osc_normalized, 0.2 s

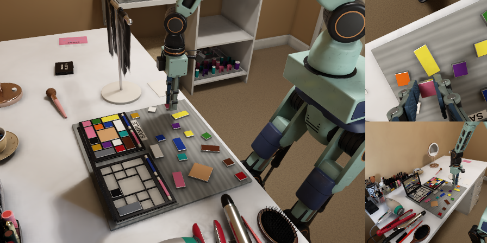R 419 -247 68, 1 -1 -100, 14 99 -1, 26. Base. Camera 832 635 732, -37 -70 -61, -90 43 5

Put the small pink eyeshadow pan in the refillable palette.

[0.266, 0.173, 0.003, 0.005, 0.002, 0.021, 0.67, 0.000, 0.000, 0.000]
